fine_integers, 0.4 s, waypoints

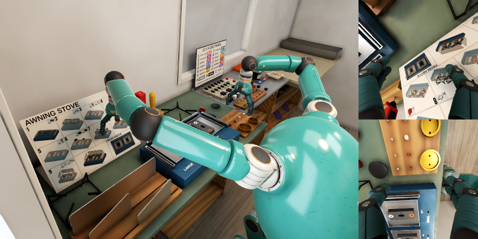R 445 -206 152, 0 2 -100, -99 -13 0, 115, tips 0 -67 145, 12 66 147, -12 65 147. L 620 384 153, 2 1 -100, 52 85 2, 115, tips 0 67 145, 12 -65 146, -12 -65 146. Base. Camera -131 729 752, 62 -56 -55, -65 -76 5
44520,-20640,15200,-23493,20653,160,11511,0,-6670,14529,1151,6563,14681,-1152,6538,14693,61969,38400,15293,8419,30083,213,11489,0,6672,14537,1152,-6519,14633,-1152,-6535,14617,0,0,0

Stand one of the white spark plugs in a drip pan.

45191,-22856,13880,-23413,20693,173,9536,0,-5370,14529,1151,5463,14681,-1151,5438,14693,61978,38371,15274,8418,30087,209,11477,0,6763,14485,1151,-6556,14717,-1151,-6506,14622,-17,-2,-2
